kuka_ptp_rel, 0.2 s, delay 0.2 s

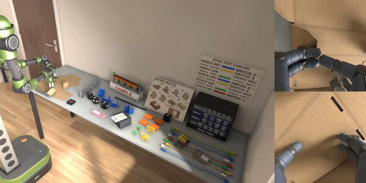R joints -20 -1 92 21 -57 141, 483 -43 19, 3 -4 -100, -62 -79 1, 73, tips 0 -46 145, 12 44 147, -12 44 146. L joints -8 19 68 49 -80 95, 575 45 44, 0 -15 -99, 5 -99 15, 0, tips 0 7 122, 12 -8 125, -12 -9 125. Torso joints 708. Base. Camera -584 -1607 1143, 74 41 -54, 52 -85 7

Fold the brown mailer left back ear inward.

R: GRIP(73.1)
L: PTP_REL {A1 -0.32, A2 0.49, A3 -2.30, A4 0.35, A5 1.41, A6 -1.21}
L: GRIP(20.7)
L: SET_index({index_x 0.0, index_y 0.4, index_z -1.2})
L: SET_middle({middle_x 0.0, middle_y 1.4, middle_z -0.9})
